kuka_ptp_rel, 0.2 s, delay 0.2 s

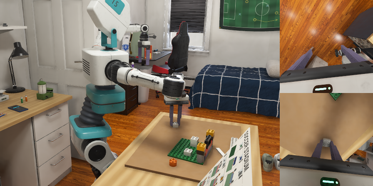R joints 84 67 -92 125 -97 85 -16, 362 -277 33, 0 0 -100, -96 28 0, 30. L joints -34 132 38 80 124 -92 15, 478 402 267, 0 0 -100, 0 -100 0, 128. Torso joints 312. Base. Camera -394 -1460 610, 40 88 -28, 91 -41 1

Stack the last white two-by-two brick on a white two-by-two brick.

R: PTP_REL {A1 1.23, A2 6.47, A3 1.74, A4 1.54, A5 2.16, A6 1.79, A7 -1.04}
R: GRIP(0.0)
L: PTP_REL {A1 -0.03, A2 0.01, A3 0.01, A4 -0.05, A5 0.01, A6 0.00, A7 -0.03}
